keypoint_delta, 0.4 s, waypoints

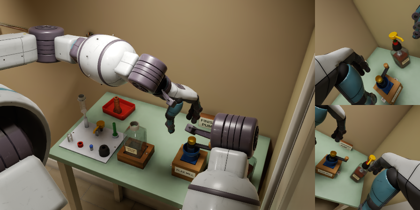R 203 663 570, 0 100 0, 57 0 82, 119, tips 21 -14 152, 30 130 154, 6 130 155. L 79 676 764, 0 100 1, -79 1 -62, 66, tips 21 -15 153, 33 -101 155, 9 -102 155. Camera 918, 0 62 78, 100 0 0

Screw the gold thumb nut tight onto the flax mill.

R499500500501499501501499501 L481491498472500478524501519t500518500i500482500m500482500
